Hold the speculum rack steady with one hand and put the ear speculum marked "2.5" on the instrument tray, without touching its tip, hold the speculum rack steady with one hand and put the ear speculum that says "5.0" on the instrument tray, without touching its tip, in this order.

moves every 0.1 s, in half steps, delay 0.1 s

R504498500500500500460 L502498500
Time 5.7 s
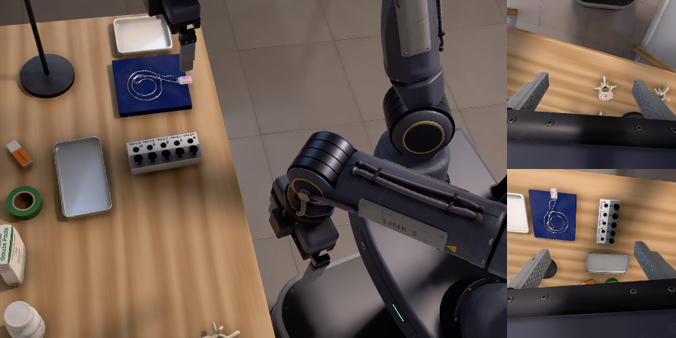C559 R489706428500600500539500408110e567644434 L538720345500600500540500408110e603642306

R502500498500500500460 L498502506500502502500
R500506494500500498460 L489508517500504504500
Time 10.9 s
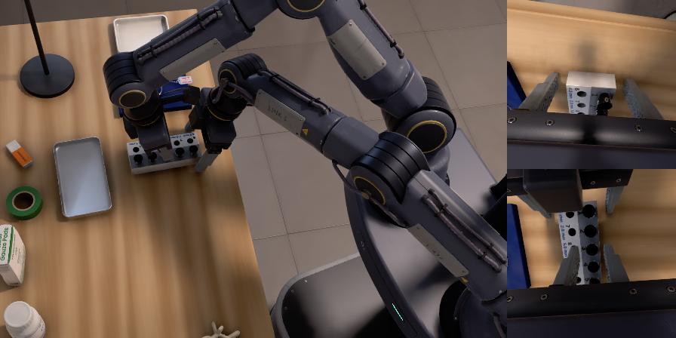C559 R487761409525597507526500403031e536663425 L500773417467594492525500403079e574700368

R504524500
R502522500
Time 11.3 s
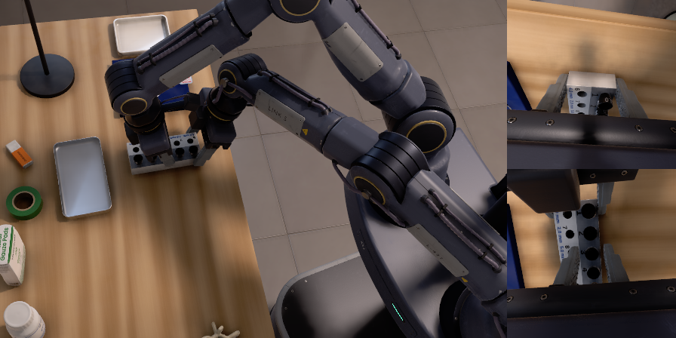C559 R487766409525597507526500403031e534665424 L500773417467594492525500403060e574700368

L502498500500500500504
hold
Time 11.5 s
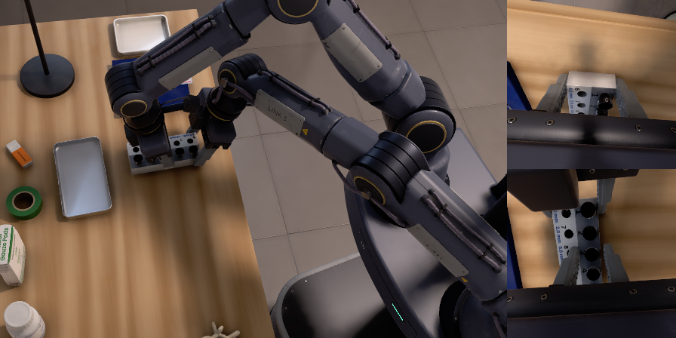C559 R487767409525597507526500403031e534665424 L500773417467594492525500403060e574701368

L504498498
hold
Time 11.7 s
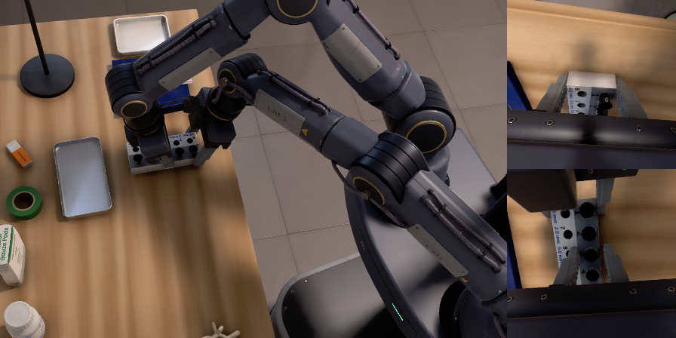C559 R487768409525597507526500403031e534665424 L500773418467594492525500403060e574701368

hold
hold
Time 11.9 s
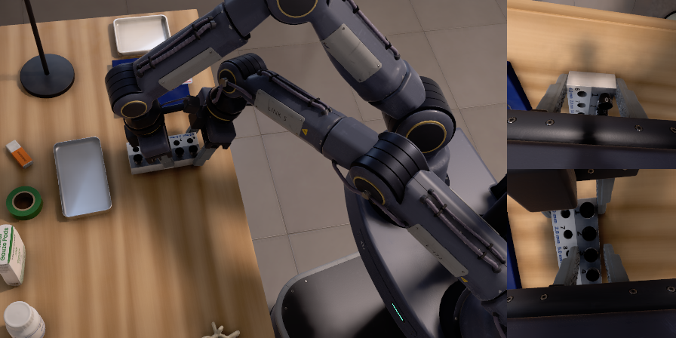C559 R487768409525597507526500403031e534665424 L500773417467594492525500403060e574701368

R502498500500500500482
hold
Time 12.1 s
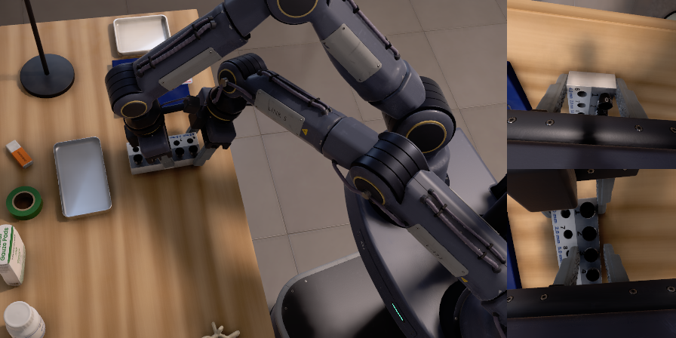C559 R487768409525597507526500403031e534665424 L500773417467594492525500403060e574701368

hold
hold
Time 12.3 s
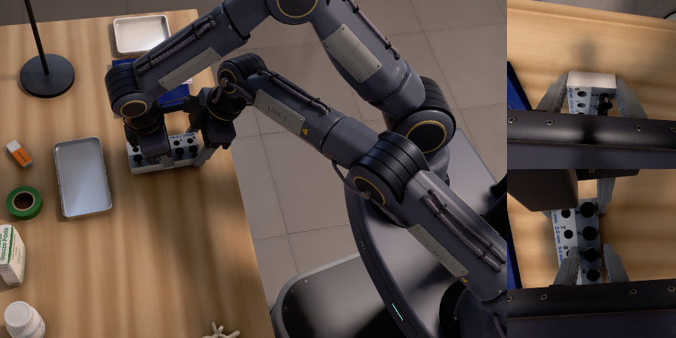C559 R487768409525597507526500403031e534665424 L500773417467594492525500403060e574701368

hold
hold
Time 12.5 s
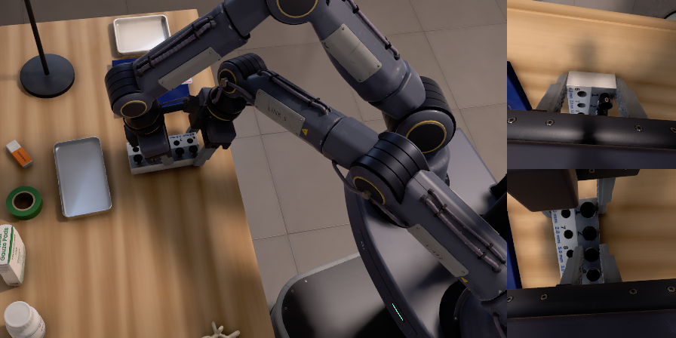C559 R487768409525597507526500403018e534665424 L500773417467594492525500403060e574701368

hold
hold
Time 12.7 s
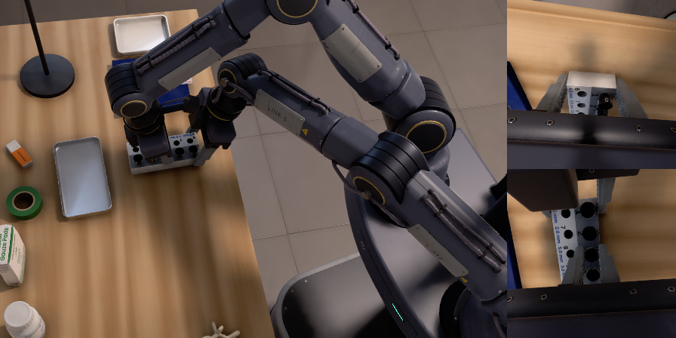C559 R487768409525597507526500403018e534665424 L500773417467594492525500403060e574701368

R504492498500500500495
R504484498
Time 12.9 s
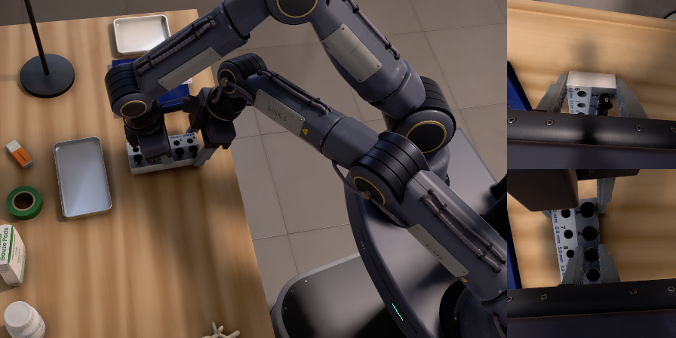C559 R487768409525597507526500403018e534665424 L500773417467594492525500403060e574701368

R502470498500500502500
R500456498498498502500
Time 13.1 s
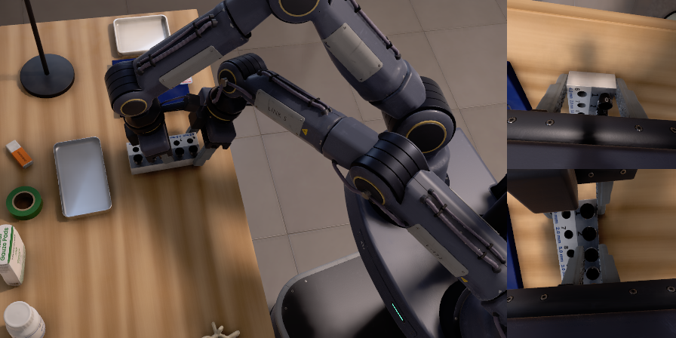C559 R487766409525597507526500403018e534665424 L500773417467594492525500403060e574701368

R494454496496494506500
R485464493493490511500
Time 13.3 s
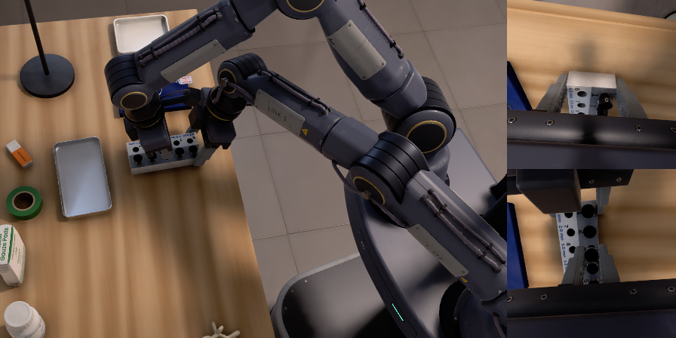C559 R487761409524597506527499404018e536663425 L500773417467594492525500403060e574701368

R475476488487486517500
R469488486484480521500
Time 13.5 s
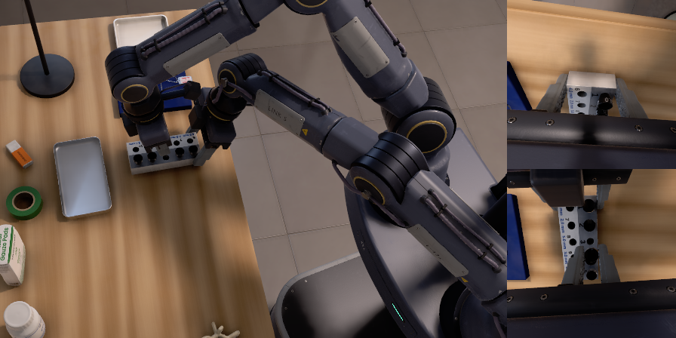C559 R485758408519598504531498405018e538661425 L500773417467594492525500403060e574701368

R465494485480476524500
R465498483480476524500e506504530
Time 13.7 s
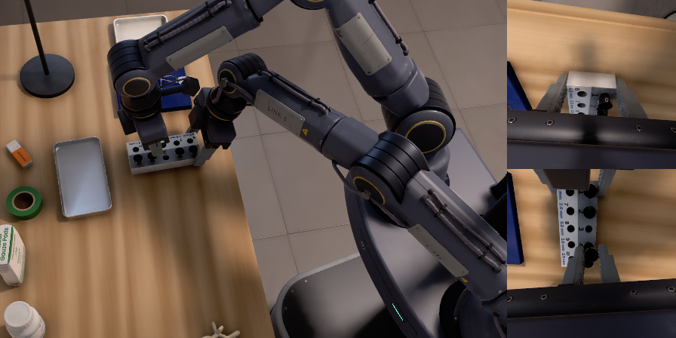C559 R481757407511599499539495408018e540660427 L500773417467594492525500403060e574701368

R463496483480478526500
R465496485480478526500
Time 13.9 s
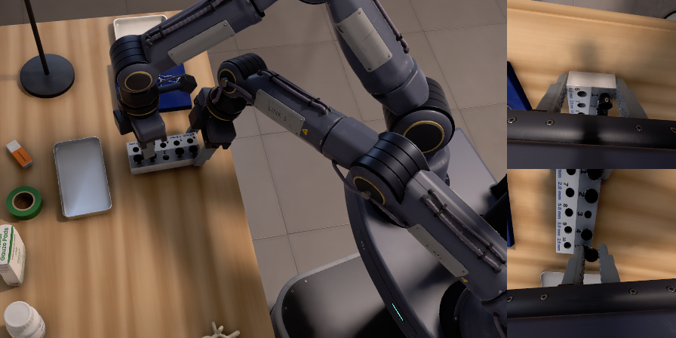C559 R477757405503600492548491412018e540660430 L500773417467594492525500403060e574701368

R465498485482478523500
R465502483482478523500
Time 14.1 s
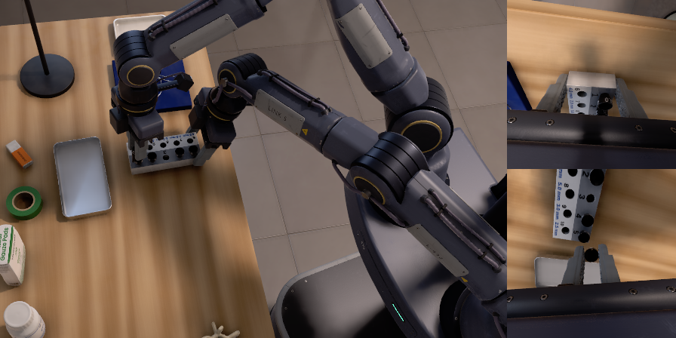C559 R473757403495599485555490417018e541661433 L500773417467594492525500403060e574701368

R463506483480476526500
R463510483480476526500
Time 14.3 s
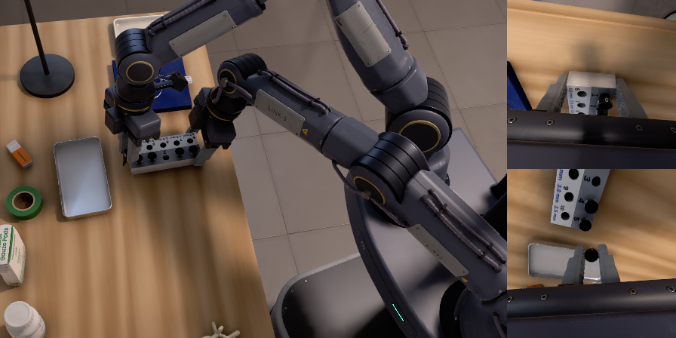C559 R469757401488597477563489423018e541662435 L500773417467594492525500403060e574701368

R463512485480476526500
R465514483480476526500
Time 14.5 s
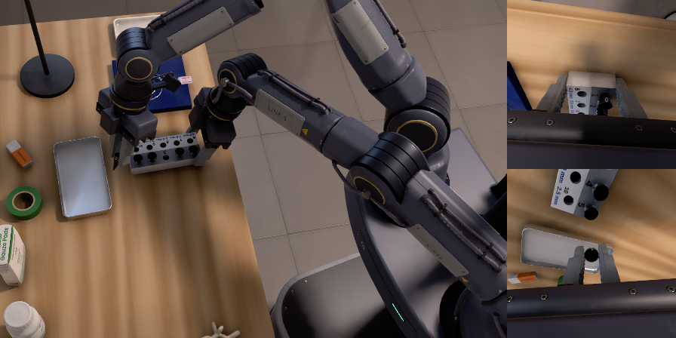C559 R464759400482593469570490430018e540664439 L500773417467594492525500403060e574701368

R465514483480478526500
R465514483480478524500
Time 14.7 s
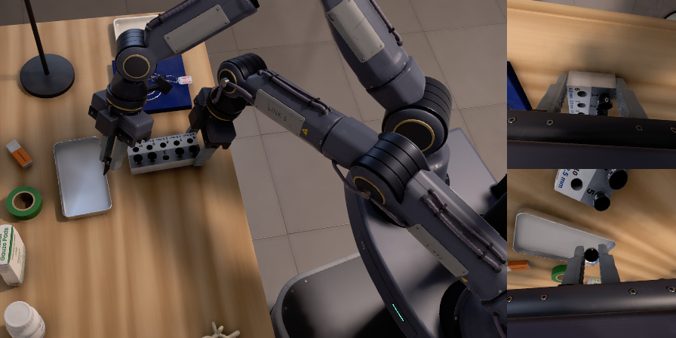C559 R460760398477589460577492437018e539668443 L500773417467594492525500403060e574701368

R465514483482478523500
R467514484482478523500
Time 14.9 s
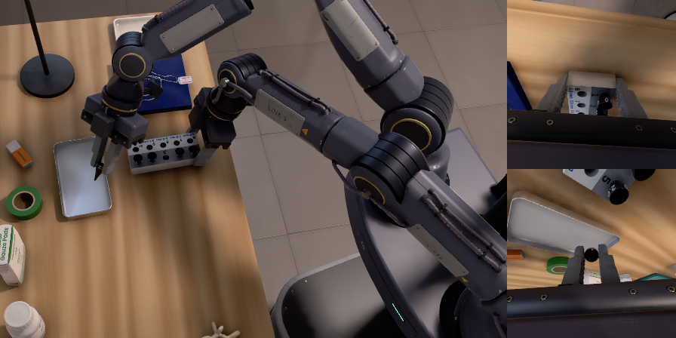C559 R456762396473584452583494444018e537674447 L500773417467594492525500403060e574701368

R473510488485482519500
R483508491489488513500
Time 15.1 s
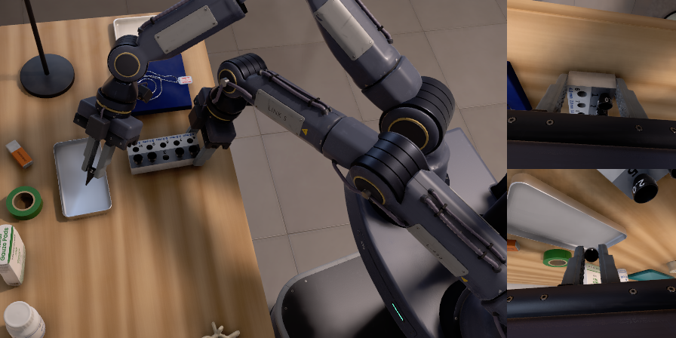C559 R453764395471578445587498451018e536680451 L500773417467594492525500403060e574700368

R492502495493494509500
hold
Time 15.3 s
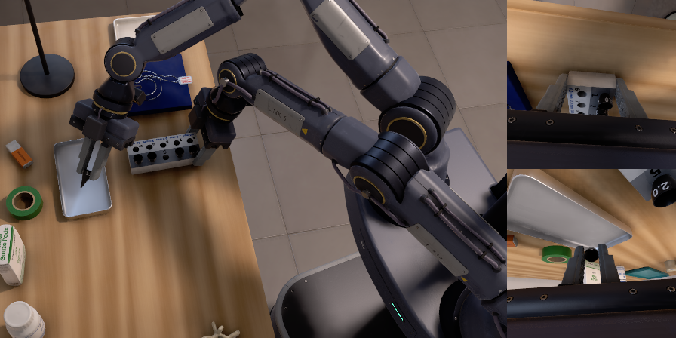C559 R451765394470575441589500454018e535685453 L500773417467594492525500403060e574700368

hold
hold
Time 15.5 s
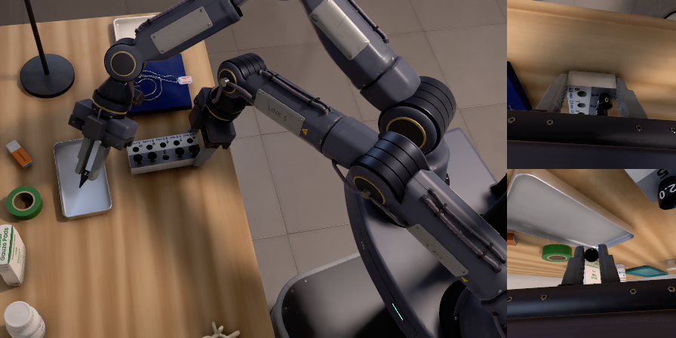C559 R450765394469574440589500455018e534686454 L500773417467594492525500403060e574700368

hold
hold
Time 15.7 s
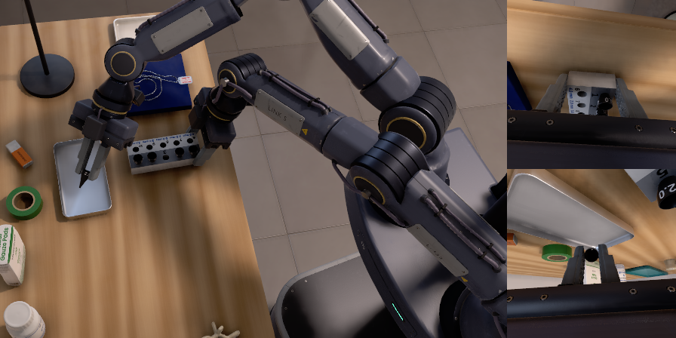C559 R450765394469574440589500455018e535686454 L500773417467594492525500403060e574700368

R502502498
R502506498
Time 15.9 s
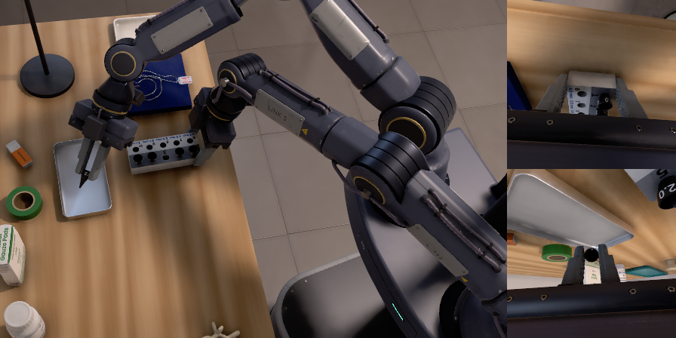C559 R450765394469574440589500455018e535686454 L500773417467594492525500403060e574700368

R504512498
R504518500
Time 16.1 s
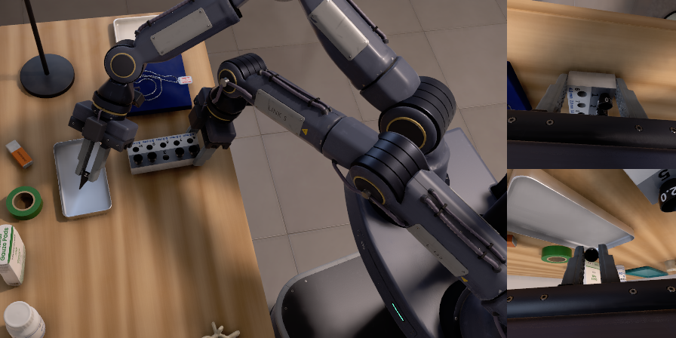C559 R450766394469574440589500455018e534687454 L500773417467594492525500403060e574700368

R504522500502498498500
R502520500
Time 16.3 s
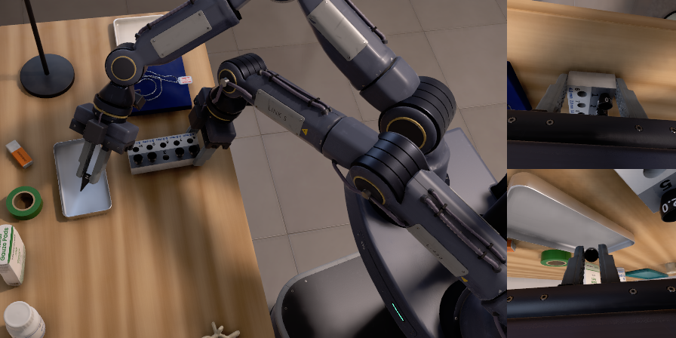C559 R451768394470574440589500455018e534688454 L500773417467594492525500403060e574700368

R502514498
R502510500
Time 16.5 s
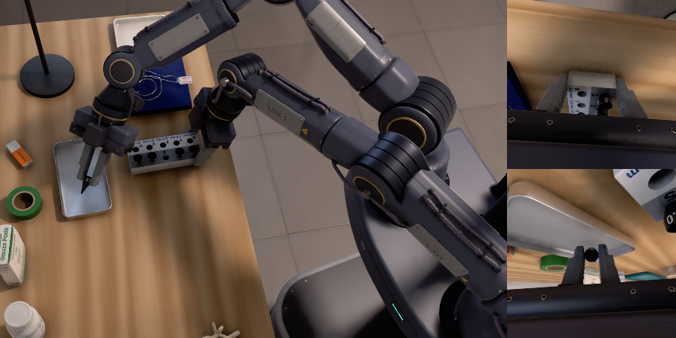C559 R451770394471575440590500456018e533689454 L500773417467594492525500403060e574700368

hold
hold
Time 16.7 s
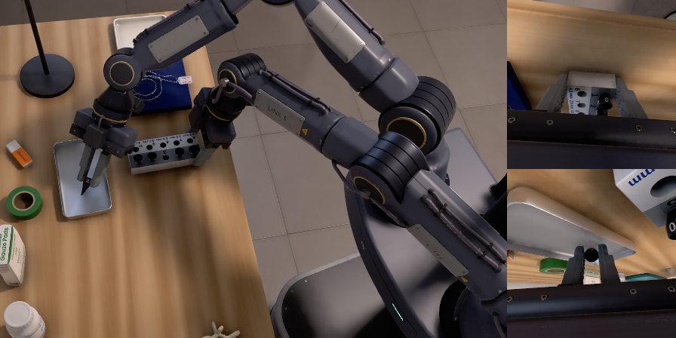C559 R450771394471575440590500456018e532690454 L500773417467594492525500403060e574700368

hold
R502498498500500500514
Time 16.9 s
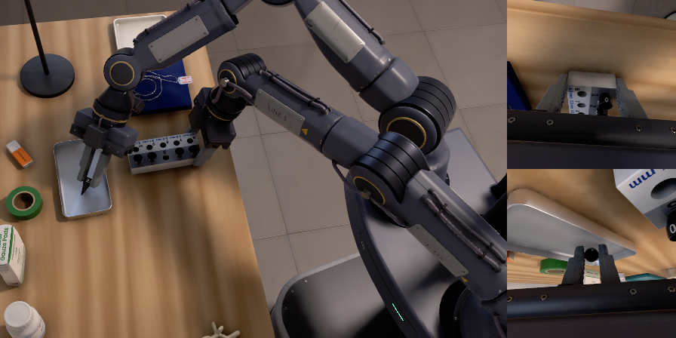C559 R450771394471575440590500456018e532690454 L500773417467594492525500403060e574700368

hold
hold
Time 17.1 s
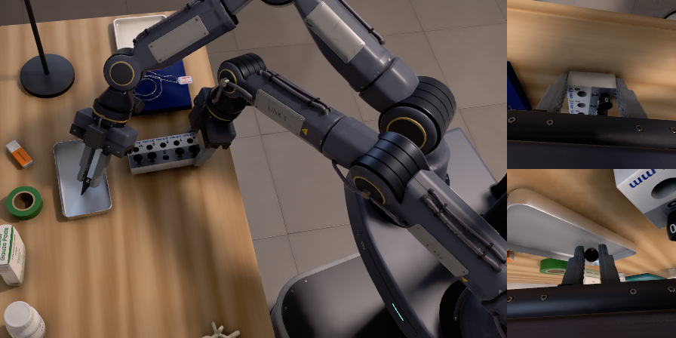C559 R450771394471575440590500456018e532691454 L500773417467594492525500403060e574700368

hold
hold
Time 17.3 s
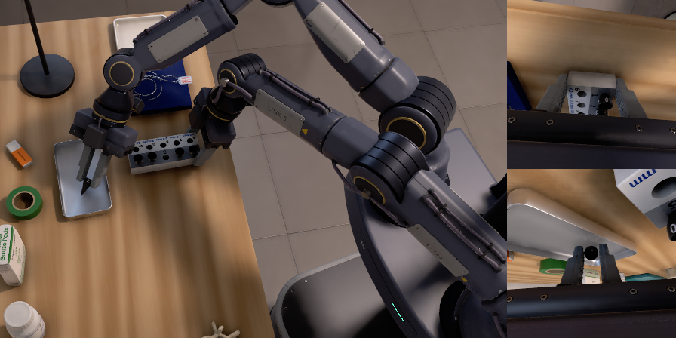C559 R450772394471575440590500456027e532691454 L500773417467594492525500403060e574700368

hold
R504492500
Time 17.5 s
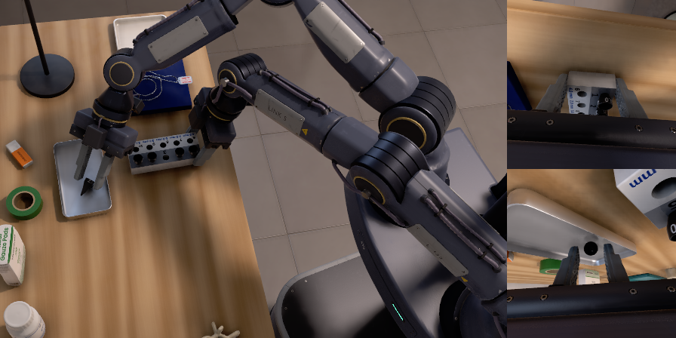C559 R450772394471575440590500456032e532691454 L500773417467594492525500403060e574700368

R504482502
R506470504502502500500
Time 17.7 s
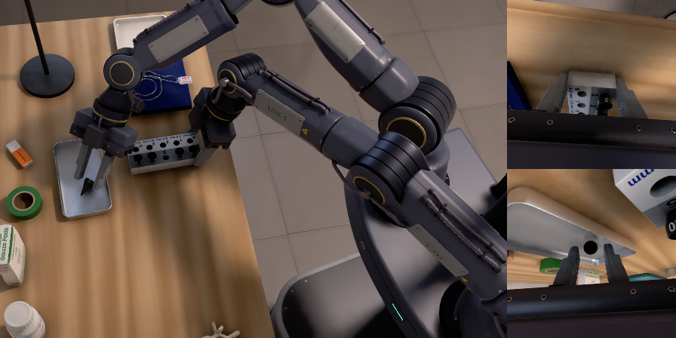C559 R451771394471575440590500456032e532690454 L500773417467594492525500403060e574700368

R510462505504506496500
R519462507509510489500
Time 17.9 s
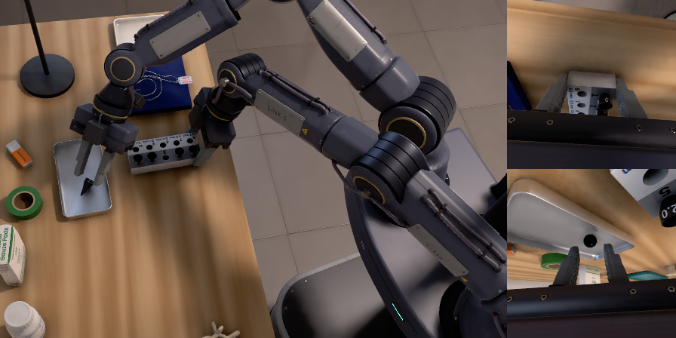C559 R451768395470575441589500454032e533688454 L500773417467594492525500403060e574700368

R525468508515514483500
R531474510518518479500
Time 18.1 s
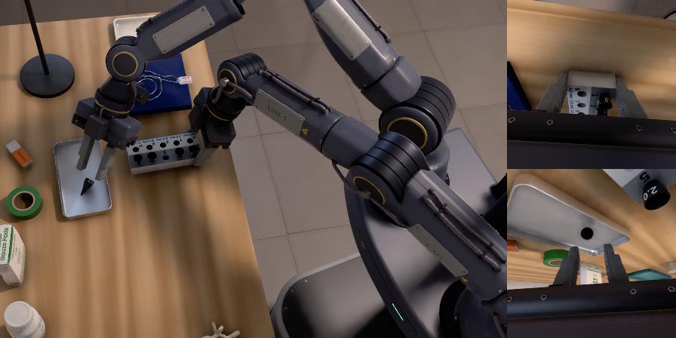C559 R453764396472579446587497451032e535683452 L500773417467594492525500403060e574700368

R533478512520522476500
R535480513522522476500
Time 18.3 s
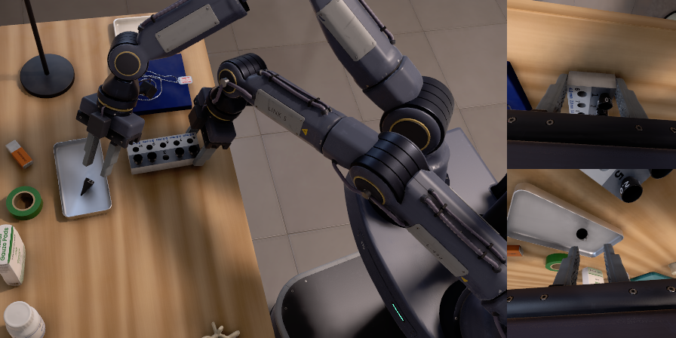C559 R456762397475585453583494444032e536677448 L500773417467594492525500403060e574700368

R535482513522522476500
R535484513522522476500
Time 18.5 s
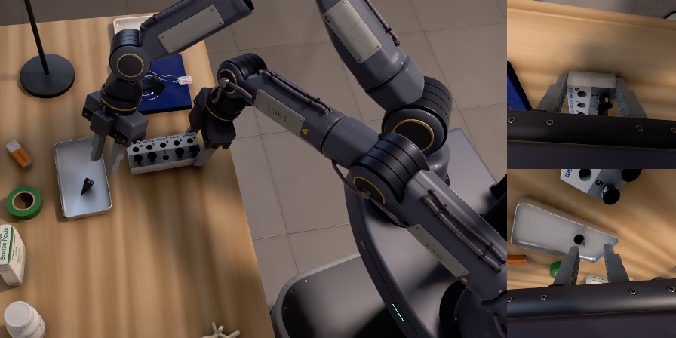C559 R459760398479590462577492437032e537671443 L500773417467594492525500403060e574701368

R537486513522522476500
R535490513522522476500
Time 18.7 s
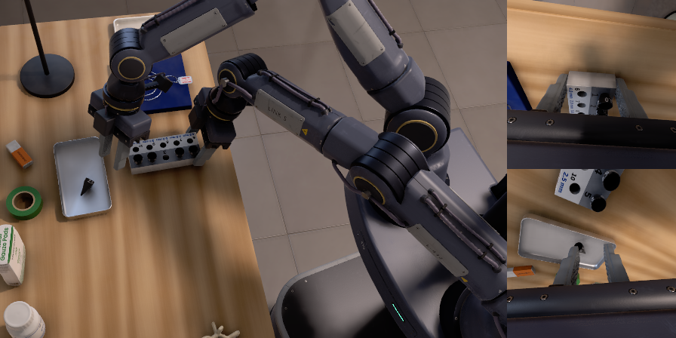C559 R463758400484594471571490430032e538667439 L500773417467594492525500403060e574701368

R535496513522522474500
R535500513522522474500
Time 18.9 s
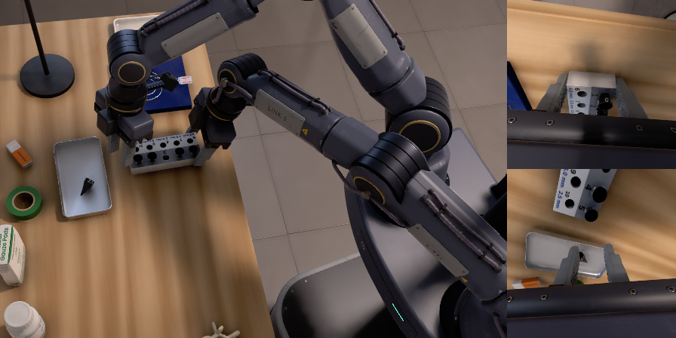C559 R467758401490597480564490424032e539664435 L500773417467594492525500403060e574701368

R535502513522522476500
R537504513522522476500
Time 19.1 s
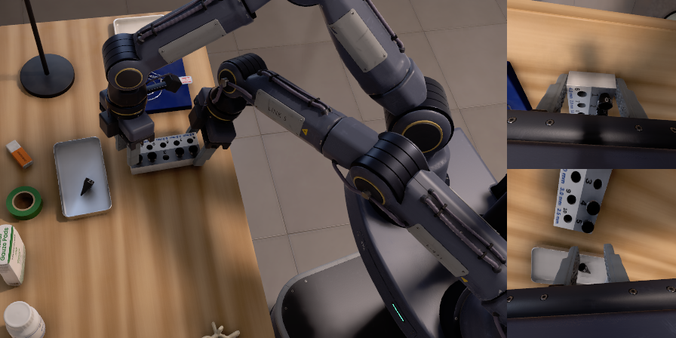C559 R471758403500600490555492417032e537663430 L500773417467594492525500403060e574701368

R535506513522522476500
R535506513522522476500
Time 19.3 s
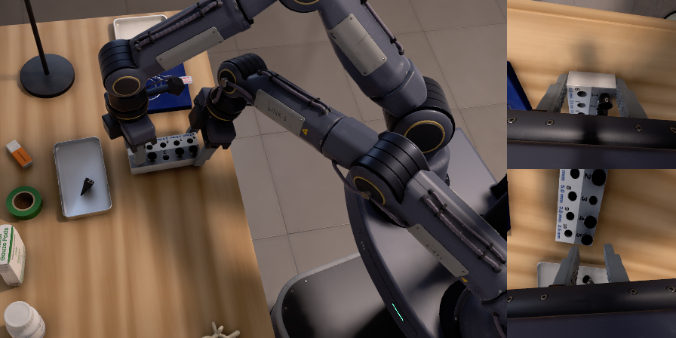C559 R474759405506600496549493413032e537663428 L500773417467594492525500403060e574701368

R533504512520520476500
R529504510517516481500
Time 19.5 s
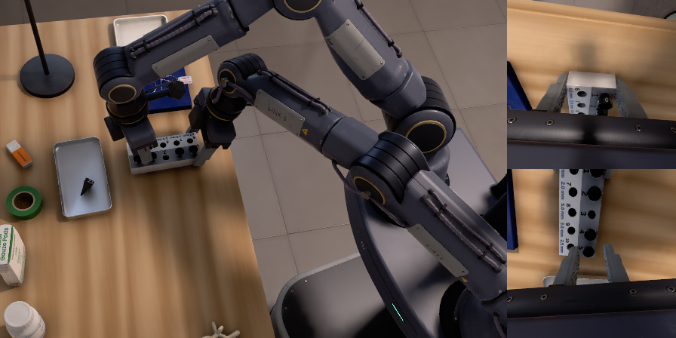C559 R477760406515599503541496409032e535664425 L500773417467594492525500403060e574701368

R521502508513512487500
R514500503507508491500
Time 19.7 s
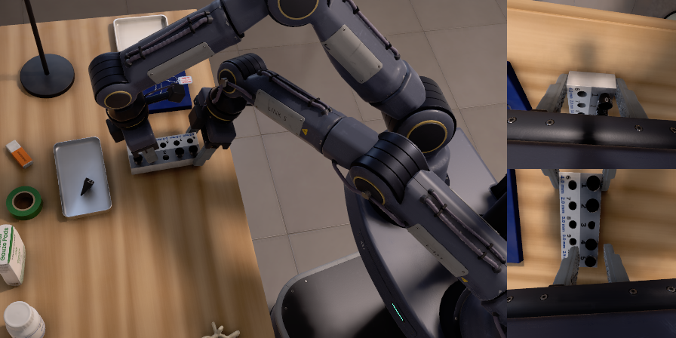C559 R480760407521597507536499407032e533665423 L500773417467594492525500403060e574701368

hold
hold
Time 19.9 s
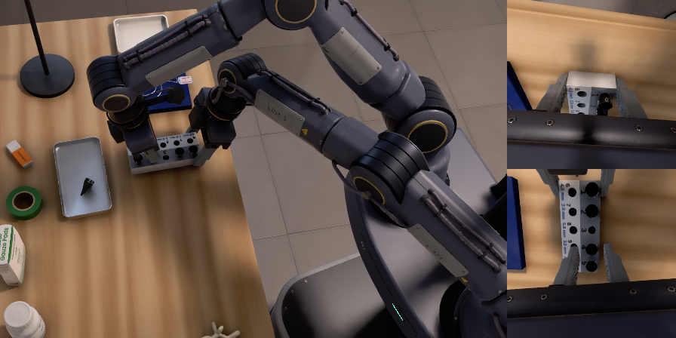C559 R480760407524597509533500406032e533666422 L500773417467594492525500403060e574701368

R502502500
R502510500
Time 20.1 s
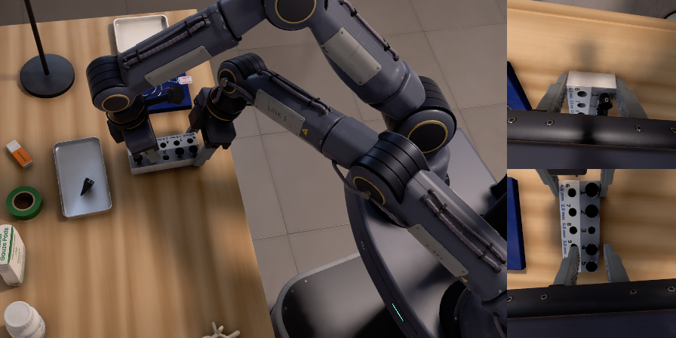C559 R480760407524597509533500406032e533666422 L500773417467594492525500403060e574701368

R502518500
R504524500
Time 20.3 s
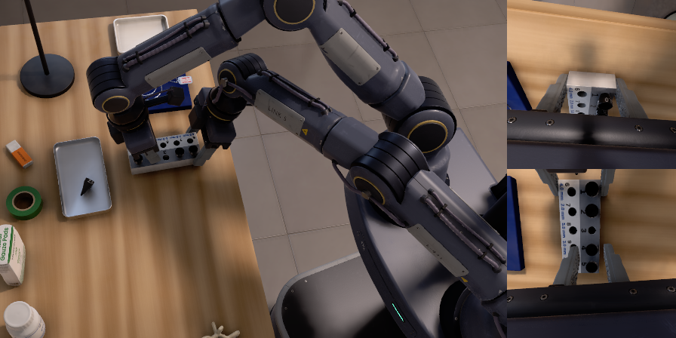C559 R480762408524597509534500406032e532666422 L500773417467594492525500403060e574701368

R504524500
R502520500
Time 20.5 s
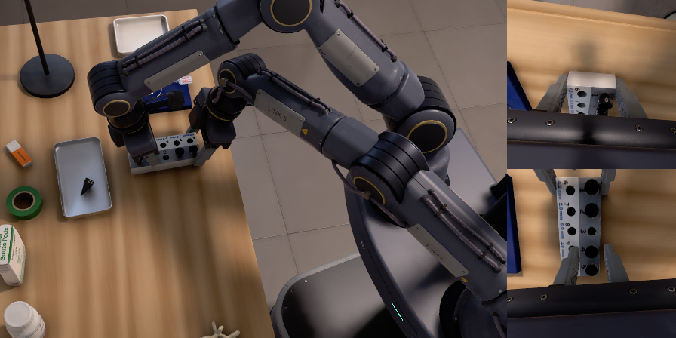C559 R481765408524597509534500406032e531667422 L500773417467594492525500403060e574701368

R502514500
R502508500
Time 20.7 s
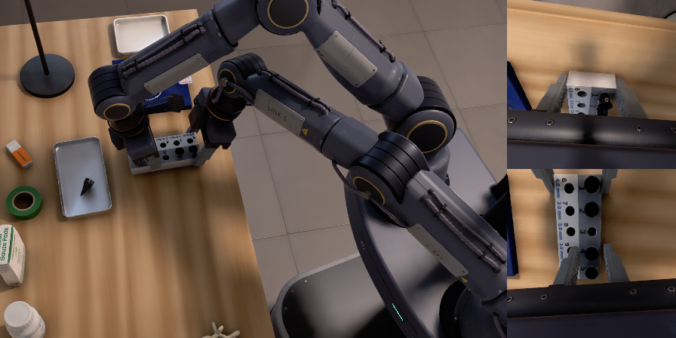C559 R480767408524597509534500406032e530668422 L500773417467594492525500403060e574701368

hold
hold
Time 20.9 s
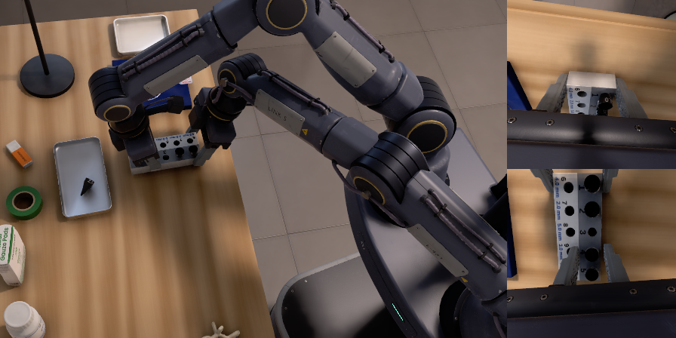C559 R480768408524597509534500406032e530669422 L500773417467594491525500403060e574701368

hold
R504498498500500500481
